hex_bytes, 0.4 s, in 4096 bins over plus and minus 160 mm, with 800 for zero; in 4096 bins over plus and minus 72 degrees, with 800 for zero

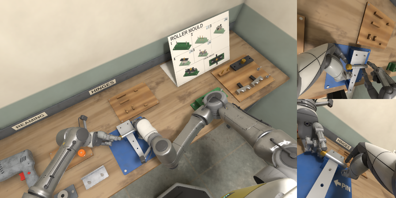R -43 872 341, -26 91 33, -48 -42 77, 15, tips 15 29 134, 16 73 135, 7 47 80, -11 43 71. L -127 876 295, 98 21 -2, 20 -93 -32, 20, tips 14 -25 134, 17 -76 135, 7 -47 80, -11 -44 71. Camera 935, 1 86 50, 100 -2 0

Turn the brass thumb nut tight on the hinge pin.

80D8067FC7FA7D57F4DB580080080080080080080080080080080080080B7FA7F4800800800CE3800800800800800800800800800800800800
